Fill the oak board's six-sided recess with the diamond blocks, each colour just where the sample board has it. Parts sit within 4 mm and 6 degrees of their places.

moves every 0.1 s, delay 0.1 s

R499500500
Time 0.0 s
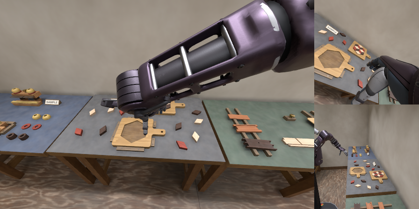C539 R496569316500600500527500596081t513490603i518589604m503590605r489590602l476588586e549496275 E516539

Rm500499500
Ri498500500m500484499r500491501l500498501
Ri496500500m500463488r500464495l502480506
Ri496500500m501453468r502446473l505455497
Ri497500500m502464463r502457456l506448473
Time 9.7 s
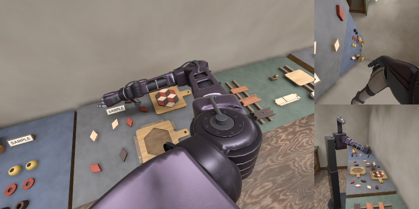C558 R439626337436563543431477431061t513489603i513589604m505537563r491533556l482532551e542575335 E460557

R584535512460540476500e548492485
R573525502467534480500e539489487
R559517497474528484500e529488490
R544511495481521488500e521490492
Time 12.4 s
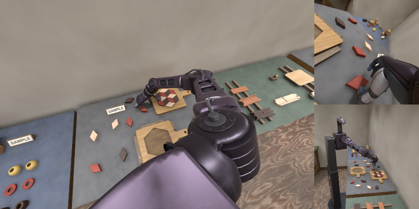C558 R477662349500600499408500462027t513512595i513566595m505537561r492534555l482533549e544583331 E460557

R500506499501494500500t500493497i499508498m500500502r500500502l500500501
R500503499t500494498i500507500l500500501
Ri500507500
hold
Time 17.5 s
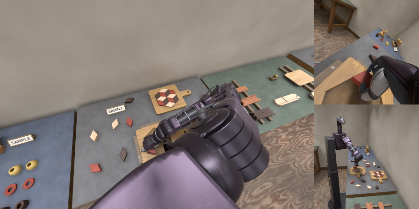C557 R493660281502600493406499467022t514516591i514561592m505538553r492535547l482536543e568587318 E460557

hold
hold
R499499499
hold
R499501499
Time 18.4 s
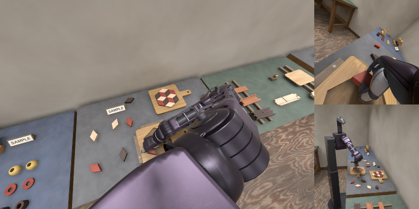C557 R493664281503600493406500466022t514516591i514561592m505538553r492535547l482536543e567589317 E460557

R498508498
R498504498
R498501498
hold
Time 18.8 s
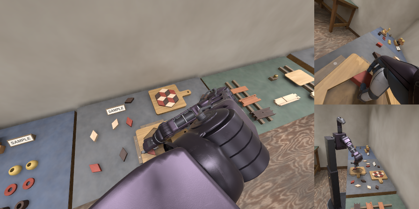C557 R492667281503600493406500466022t514516591i514561592m505538553r492535547l482536543e565591317 E460557

R499500499
hold
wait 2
Rt500506499i501493498r500501500
R499500500t500502499i500498499
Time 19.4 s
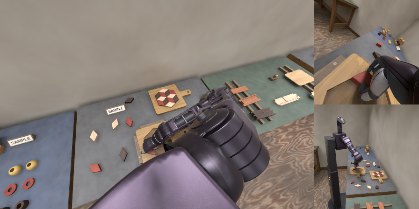C557 R492668281503600493406500466022t514515591i514561592m505538553r492535547l482536543e565591316 E460557

R498497502t500499500i500501500r500499500
R496493506t500497500i500504500r500499500
R491490516500502500500t499494500i499506500
R486489527500505500500t499492502i499510502m500499504r500500503l500498502
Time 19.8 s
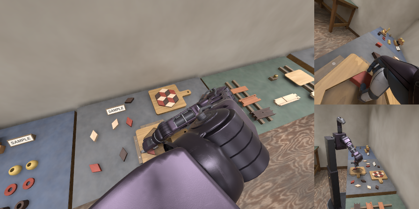C557 R492666282503600493406500466023t513515591i514562592m505538553r492535547l482536543e565591317 E460557

R481490538501509500500i499507502m500500505r500499503l501497503
R477491545501512500500m500500505r500499506l500499503
R476493549501513500500t500499500i500501500m500500505l500500502
R476495549502513500500m500499504l500500501
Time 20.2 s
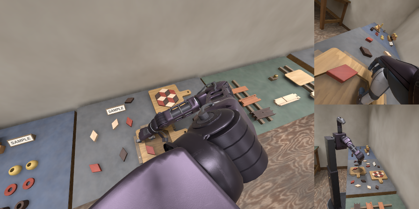C557 R485662296502600493403500477035t513507593i512571594m505537557r492534551l482533545e562587322 E460557

R475497549502514500500m500499503r500500502l500500501
R476498548502514500500m500500502l500500501
R476498549502513500500r500500502l500500501
R476499549502513500500l501499503e479499509
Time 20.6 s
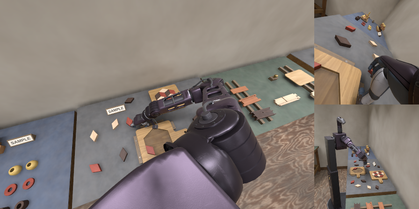C557 R475661316501600495400501495035t512507593i513572594m505536562r492534554l482534547e556586325 E460557

R475500549502514500500e476500508
R476500549502514500500
R476500549502514500500l500500501
R476502548502513500500
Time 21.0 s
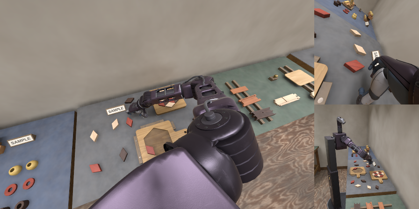C558 R465661336500600497401501515035t512507593i513572594m505537562r492534556l482533550e546587328 E460557

R476503549502513500500
R476503548502513500500
R478504543502512500500
R482505536502511499500
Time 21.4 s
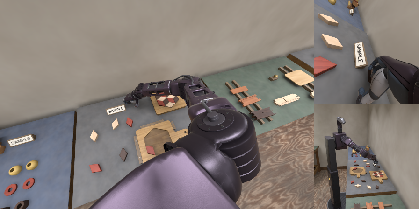C558 R455662356500600498405500533035t512507593i513572594m505537562r492534556l482533550e533588329 E460557

R487506526502508499500
R492505516502505500500
R496505507
R498503503501501500500
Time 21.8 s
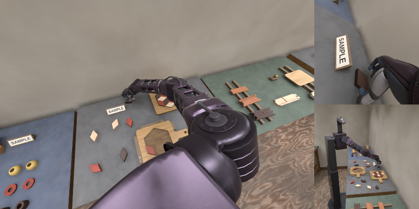C558 R450665368500600499410500543035t512507593i513572594m505537562r492534556l482533550e521590328 E460557

hold
hold
hold
R501508497t501506498i501495498
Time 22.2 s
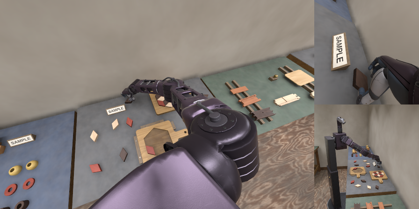C558 R449666369500600500410500544035t512507593i513572594m505537562r492534556l482533550e519590327 E460557

R502516497500499500500
R502515497
R501507498t500506499i500496499
Ri500495500
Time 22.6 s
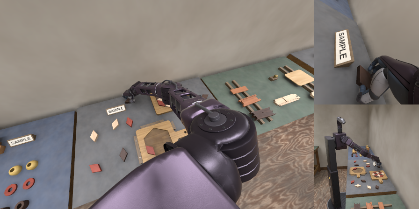C558 R449670369500600500410500543027t513512591i513567592m505537562r492534556l482533550e516593325 E460557

R500500499i500495500
Ri500495500
Rt500497500i500499499
Rt500500499i501497499m500500499r499500499l500500499
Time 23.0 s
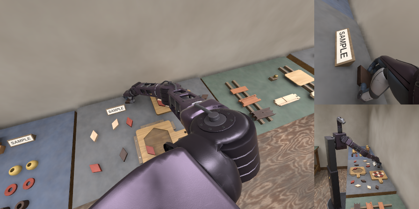C557 R449671369500600500410500543021t513516590i513563592m505537562r492534556l482533550e516593325 E460557

Rt500502500i501496499m500500497r500500498l500500498
Rt500503500i501496499r500500497
R500498498t500504500i500496499m500500497l501500498
R500494498t500505499i500494499m500500497r500500498l501500498
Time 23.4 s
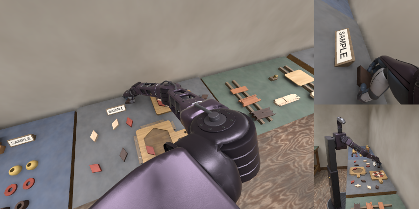C558 R449671369500600500410500543022t513515591i514561591m505537560r492534554l482533549e516593325 E460557

R500487498r500500498
R503477494500498500500t500506498i501493498m500500497r500500498l500500498
R506468487500494500500t501507498i502491497r500500498e531482516
R513465475499490500500
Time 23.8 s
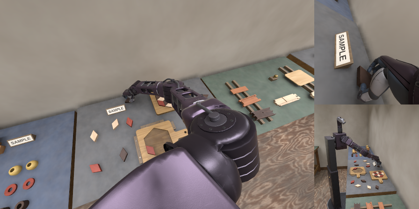C558 R450666368500600500410500543021t513515591i514561592m505537557r492534551l483533546e520591327 E460557

R519466463498487500500i501491497m500500498r500500498l500501498
R523473455498485501500
R525482450498485501500
R526490448498485500500m500501499r500501499l500501499
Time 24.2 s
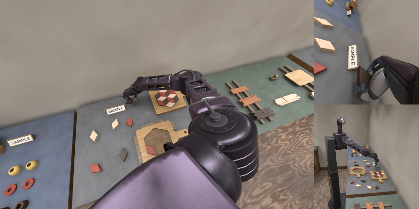C558 R457653356500600499404500528021t514515591i514561592m505537554r492533549l482534544e537583332 E460557

R526495447498485500500
R526500447498484500500
R526503447498484500500t499508498r499501499l500501499
R526506447498485500500e521495494
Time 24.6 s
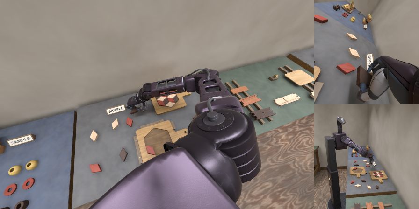C558 R467650335500600497400500507022t514515591i514561592m505538553r492534548l482534543e551580330 E460557

R526508447498485500500
R526511448498485499500
R525513451498485499500r500501499
R522514455498486500500
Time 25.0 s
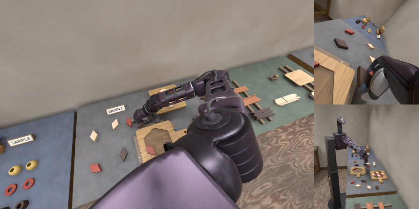C557 R478654315501600495401500486022t513515591i514561592m505538553r491535548l482535543e559579327 E460557

R518514461499488500500
R513512473499491499500
R507510483499494499500
R503507491
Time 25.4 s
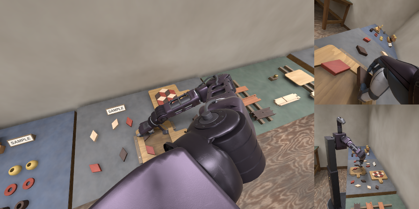C557 R487659299502600494405500469022t513515591i514561592m505538553r491536547l482535543e562582325 E460557

R501504496500499500500
hold
hold
hold
